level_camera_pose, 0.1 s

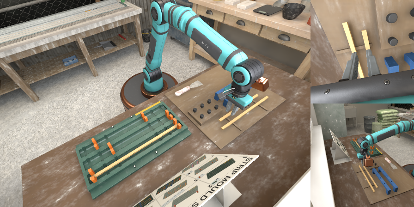R 303 613 480, -1 100 0, -54 0 84, 19. Base. Camera 695, -7 74 67, 100 9 0
R576653370499600500446500584019 B500500500

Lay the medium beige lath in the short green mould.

R594655376500600500446500584019
